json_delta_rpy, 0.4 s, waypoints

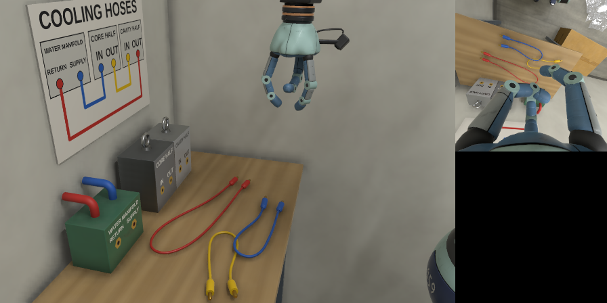R 358 -166 334, 1 4 -100, 38 92 5, 33, tips 0 23 112, 22 13 147, -21 13 147. Base. Camera 401 604 565, 10 -90 -41, -99 -11 0

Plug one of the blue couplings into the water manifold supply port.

{"arm": {"position": {"x": 75.2, "y": 26.1, "z": -79.6}, "rotation": {"roll": 3.1, "pitch": -1.9, "yaw": -25.3}, "thumb": {"thumb_x": 0.0, "thumb_y": -0.1, "thumb_z": -0.3}, "index": {"index_x": 0.1, "index_y": 0.0, "index_z": 0.1}, "middle": {"middle_x": 0.3, "middle_y": -0.1, "middle_z": -0.1}}, "base": {"forward": 0.6, "left": -0.5, "turn_left": 0.0}}
